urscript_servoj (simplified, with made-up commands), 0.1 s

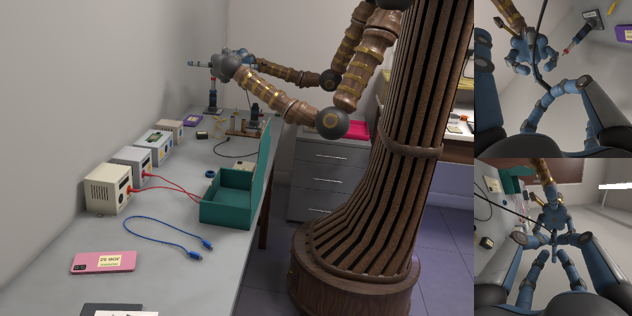R joints 44 15 -39 92 106 -87 -29, 641 -79 1081, 9 99 13, 73 -15 66, 29, tips 0 -24 179, 24 0 179, 0 25 179, -25 0 179. L joints 59 27 -75 106 88 -57 -57, 676 -16 1088, 28 -94 -19, -3 19 -98, 0, tips 0 7 163, 137 0 165, 0 -7 163, -137 0 165. Torso joints 441. Base. Camera 345 1709 1465, 13 -90 -42, -98 -17 5
right: servoj([0.7719, 0.2573, -0.6827, 1.5986, 1.8563, -1.5224, -0.5119])
right: rq_move(217)
right: set_thumb([0.000, -0.024, 0.179])
right: set_index([0.024, 0.000, 0.179])
right: set_middle([0.000, 0.025, 0.179])
right: set_ring([-0.025, 0.000, 0.179])
left: servoj([1.0243, 0.4773, -1.3109, 1.8586, 1.5440, -0.9888, -0.9916])
left: rq_move(255)
left: set_thumb([0.000, 0.007, 0.163])
left: set_index([0.137, 0.000, 0.165])
left: set_middle([0.000, -0.007, 0.163])
left: set_ring([-0.137, 0.000, 0.165])
set_torso([0.441])
set_base([0.000, 0.000, 0.0000])

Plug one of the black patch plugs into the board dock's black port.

right: servoj([0.7724, 0.2565, -0.6823, 1.5977, 1.8538, -1.5214, -0.5131])
right: rq_move(216)
right: set_thumb([0.000, -0.024, 0.178])
right: set_middle([0.000, 0.024, 0.179])
left: servoj([1.0377, 0.4305, -1.3074, 1.8547, 1.5517, -0.9616, -1.0100])
left: set_thumb([0.000, 0.002, 0.159])
left: set_index([0.135, 0.000, 0.166])
left: set_middle([0.000, 0.001, 0.157])
left: set_ring([-0.135, 0.000, 0.166])
set_base([0.000, 0.000, 0.0006])
